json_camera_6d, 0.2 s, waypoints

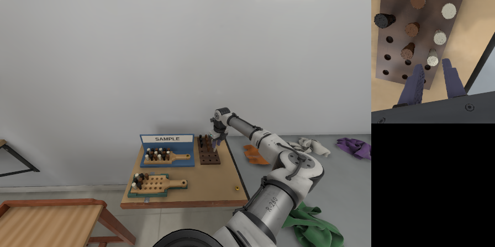R 190 132 768, 1 80 60, 86 -31 41, 28. Base. Camera 647, 0 -80 -60
{"arm": {"position": [0.190, 0.132, 0.768], "rotation": [-0.516, -0.512, 0.687, 0.857, -0.313, 0.410], "gripper": 0.028}, "base": [0.000, 0.000, 0.000]}

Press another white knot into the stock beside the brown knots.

{"arm": {"position": [0.190, 0.152, 0.783], "rotation": [-0.515, -0.512, 0.687, 0.857, -0.314, 0.409], "gripper": 0.028}, "base": [-0.001, 0.000, 0.000]}
